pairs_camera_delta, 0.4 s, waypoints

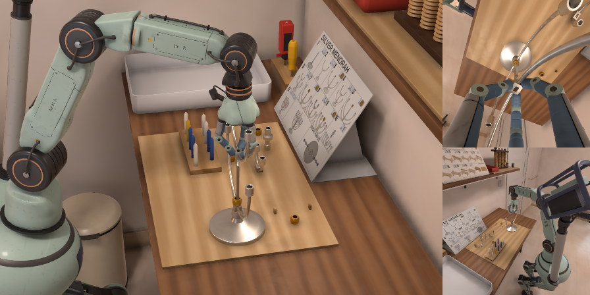R 41 6 1748, 1 84 54, 98 -10 14, 18, tips 0 -14 146, 16 9 146, -16 9 146. Base. Camera 1201, 0 -84 -54

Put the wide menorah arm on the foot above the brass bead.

position x=+0 y=+8 z=+5 rotation rx=+0.0 ry=+0.1 rz=-0.1 grip=-15 thumb thumb_x=+0 thumb_y=+18 thumb_z=-10 index index_x=-27 index_y=-12 index_z=-18 middle middle_x=+27 middle_y=-15 middle_z=-18
